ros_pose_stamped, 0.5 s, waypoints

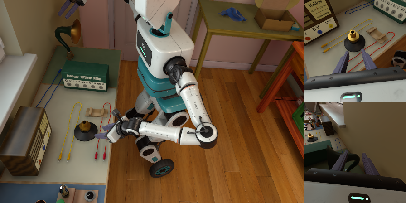R 472 -573 280, 71 54 -46, 58 -81 -7, 54. L 434 233 77, 45 -55 -70, -77 -64 0, 48. Base. Camera 552 933 1081, -32 -60 -73, -92 37 11
right_pose: {position: {x: 0.4716, y: -0.5726, z: 0.2798}, orientation: {x: -0.819, y: -0.241, z: -0.486, w: 0.186}}
right_gripper: {position: 0.0540}
left_pose: {position: {x: 0.4342, y: 0.2330, z: 0.0772}, orientation: {x: 0.836, y: -0.392, z: 0.347, w: 0.164}}
left_gripper: {position: 0.0477}
base: {forward: 0.0000, left: 0.0000, turn_left: 0.000}

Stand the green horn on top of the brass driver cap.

right_pose: {position: {x: 0.4843, y: -0.5857, z: 0.1865}, orientation: {x: -0.744, y: -0.321, z: -0.560, w: 0.172}}
left_pose: {position: {x: 0.4342, y: 0.2331, z: 0.0772}, orientation: {x: 0.836, y: -0.392, z: 0.347, w: 0.164}}
base: {forward: 0.0000, left: 0.0001, turn_left: 0.000}
